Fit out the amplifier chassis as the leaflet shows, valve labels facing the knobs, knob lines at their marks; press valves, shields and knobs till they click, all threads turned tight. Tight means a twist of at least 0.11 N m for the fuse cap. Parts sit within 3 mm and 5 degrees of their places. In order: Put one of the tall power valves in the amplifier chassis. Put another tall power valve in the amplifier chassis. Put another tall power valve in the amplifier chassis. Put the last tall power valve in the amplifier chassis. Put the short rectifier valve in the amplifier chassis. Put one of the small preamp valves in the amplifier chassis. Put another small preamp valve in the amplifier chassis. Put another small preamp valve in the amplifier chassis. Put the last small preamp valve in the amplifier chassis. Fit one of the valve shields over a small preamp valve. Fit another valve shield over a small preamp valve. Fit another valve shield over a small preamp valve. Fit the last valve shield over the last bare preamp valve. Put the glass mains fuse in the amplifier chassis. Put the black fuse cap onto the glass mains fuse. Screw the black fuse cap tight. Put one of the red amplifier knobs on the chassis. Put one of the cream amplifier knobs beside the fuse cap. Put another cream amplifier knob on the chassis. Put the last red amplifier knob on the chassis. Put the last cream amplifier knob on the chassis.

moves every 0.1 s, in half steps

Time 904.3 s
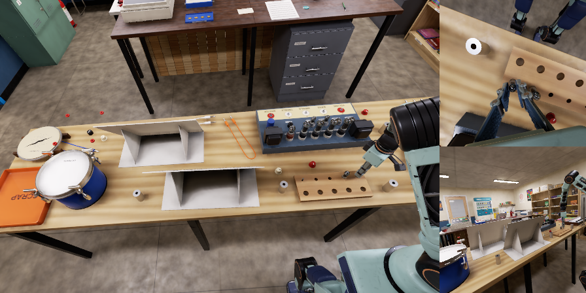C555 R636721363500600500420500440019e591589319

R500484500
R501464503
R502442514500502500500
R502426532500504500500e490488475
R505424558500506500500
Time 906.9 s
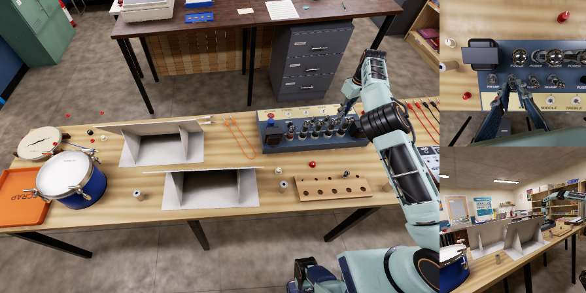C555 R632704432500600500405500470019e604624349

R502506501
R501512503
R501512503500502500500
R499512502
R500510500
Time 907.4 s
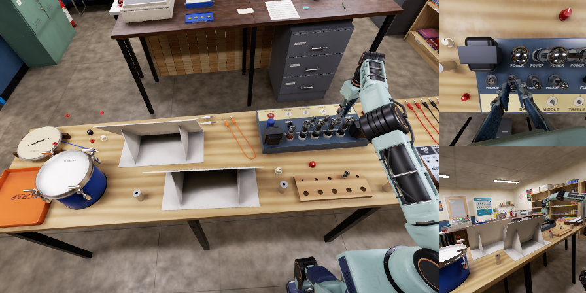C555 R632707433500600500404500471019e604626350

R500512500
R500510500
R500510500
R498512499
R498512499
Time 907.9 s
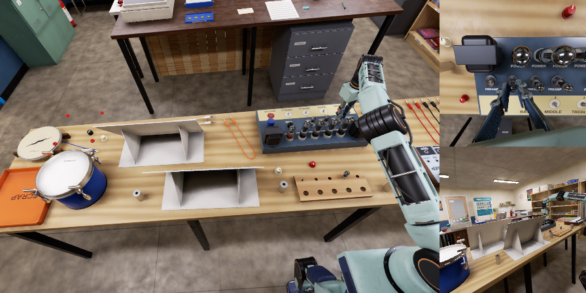C555 R632710433500600500404500471019e603627350

R498512499
R498512499
R498516499
R498522499
R498526499
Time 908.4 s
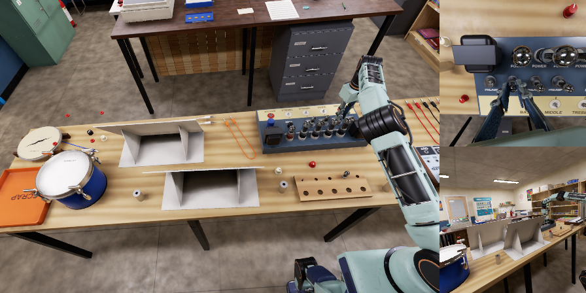C555 R632710433500600501404501471019e603627350

R498532499
R500504504500500500500
R497502501498500499500
hold
hold
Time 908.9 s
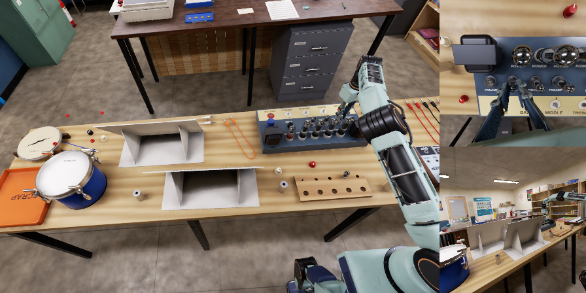C555 R632711433500600500404500471019e604627350

hold
hold
R498502499500500500513
hold
hold
hold
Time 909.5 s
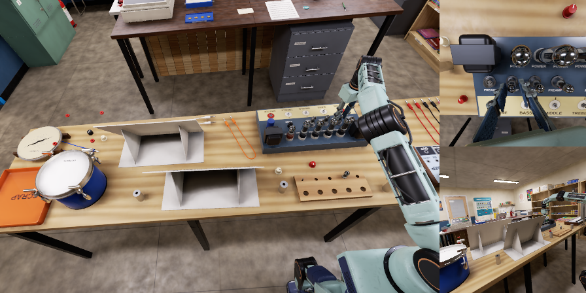C555 R632711433500600500404500471032e603627350

hold
hold
R500498500
R500484500
R498466499
R498438495
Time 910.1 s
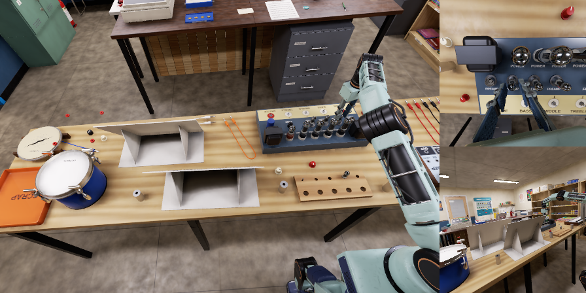C555 R632707433500600500404500471032e604626350

R494416488500498500500
R490406471498496499500
R486412451498494499500
R485436429500490500500e452426444
R485462411499488502503
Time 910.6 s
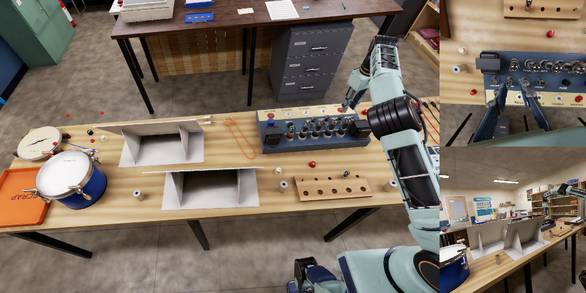C555 R629686422500600501406500466032e597609340

R488492399498488499503
R495514395498488499503
R496530398496490498500
R494540402496490498500
R489550406498490499500e474470448
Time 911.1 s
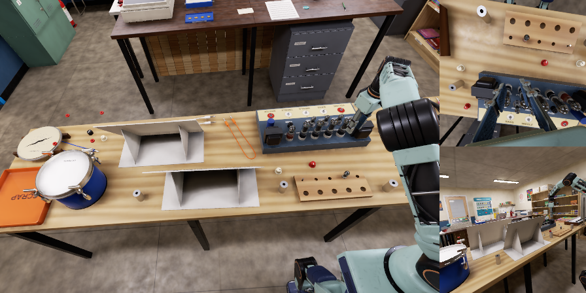C555 R627690395500600501410500456035e587592320

R485556411498492499500
R484560413498494499500
R483560414497494501500
R483558414
R485552424498498499500
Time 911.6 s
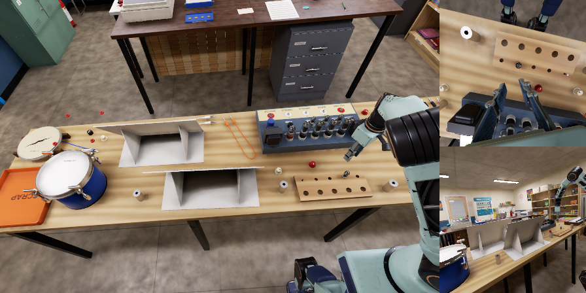C555 R622705371500600500413500451035e584586309

R489540439
R496524463
R497512483
hold
R500500500
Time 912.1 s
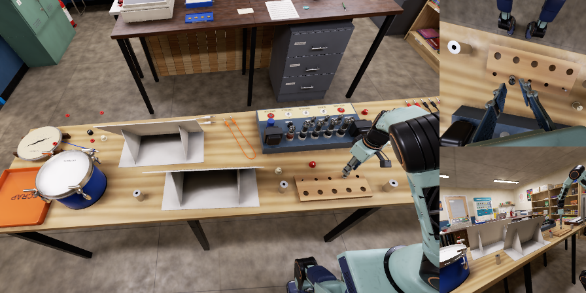C555 R621711362500600500413500451035e583585306

hold
hold
hold
R500508500
R500520500
R502534501
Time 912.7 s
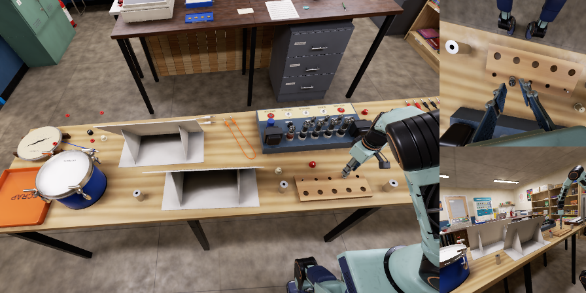C555 R621714362500600500413500451035e583585307

R503542499
R503536499
R501524498
R500512500
R500504500
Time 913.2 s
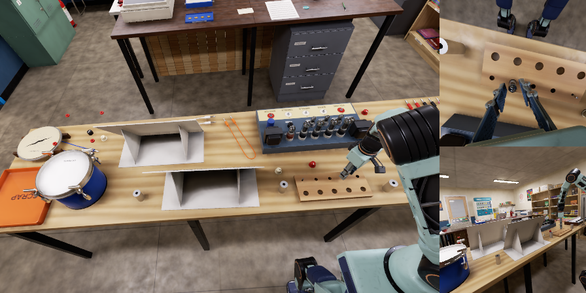C555 R621721362500600500413500451035e583589313

hold
R498500499500500500475
hold
R500500500
hold
hold
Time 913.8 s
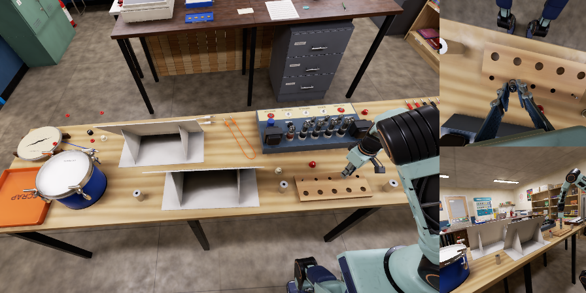C555 R621721362500600500413500451019e583589313

hold
hold
hold
R500482500
R501462503
R507440517500498500500e500482476
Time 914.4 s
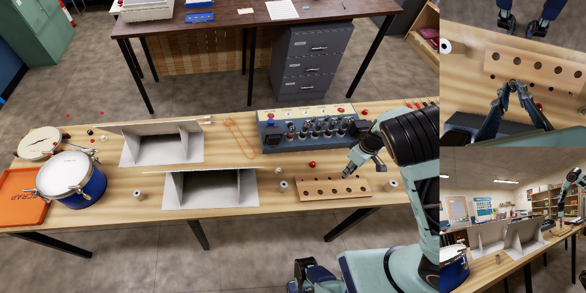C555 R621718362500600500413500451019e583587310

R514428536500496500500e503488484
R523430562500494500500
R533438580498492499500
R538446591498490499500
R538450596500490500500
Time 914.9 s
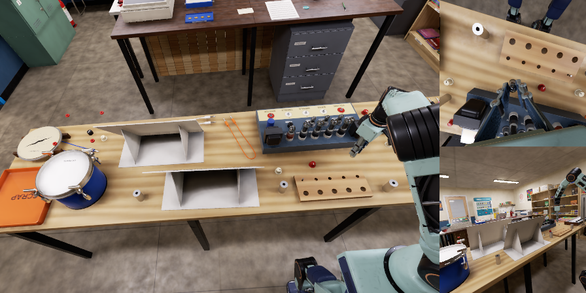C555 R628700379500600499416500445019e587588314

R537452593502488501500
R539454594502486501500
R539458594502486501500
R539462599503486499500
R536474601503488499500
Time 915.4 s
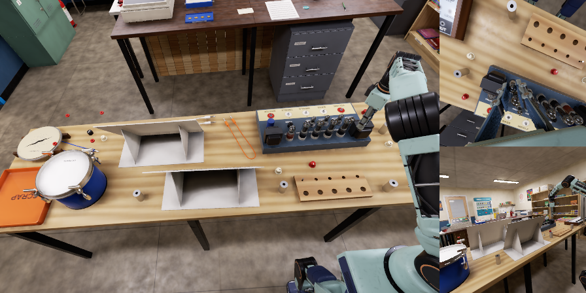C555 R638688405500600499424499436019e597597330

R534486605502488501500
R530510603502488501500
R529534598502488501500
R525564574504492500500
R517582548504494502500
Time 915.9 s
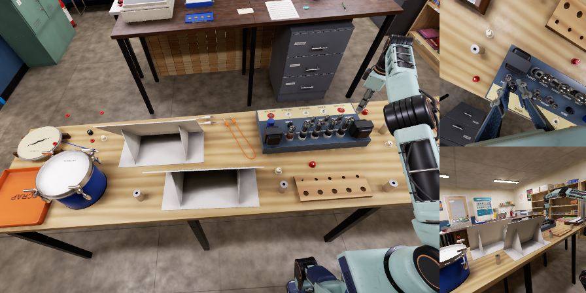C555 R647693430500600498430499428019e615618349

R508570524
R505550509e493524505
R502524501503500499500
hold
hold
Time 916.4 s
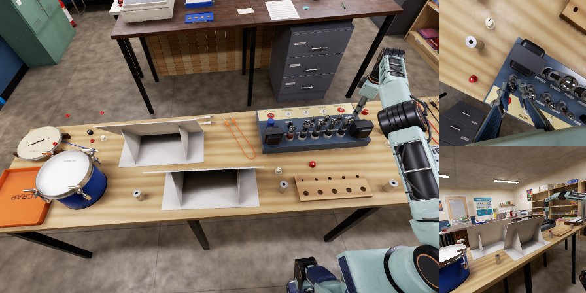C555 R648705433500600500432500427019e616625352

hold
hold
R500504500
R499508502
R499512502
R499512502
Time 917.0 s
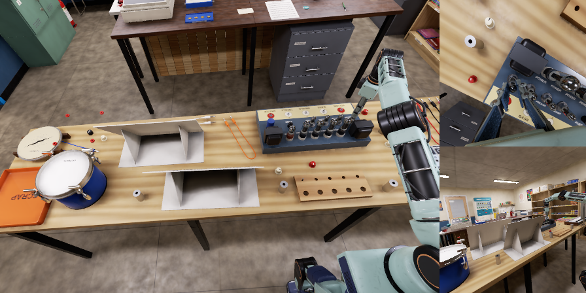C555 R648706433500600500432500427019e616626352

R500510500
R500510500
R498512499
R500512500
R500510500
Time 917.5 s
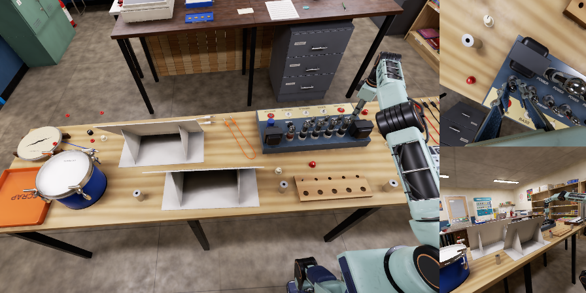C555 R648709433500600500432500427019e616627352

R500510500
R500512500
R498512499
R498514499
R498520499
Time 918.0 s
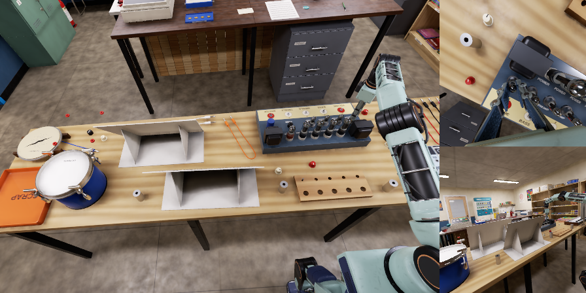C555 R648710433500600500432501427019e616627352

R500524500
R500528500
R500534500
R499504502
R499502502
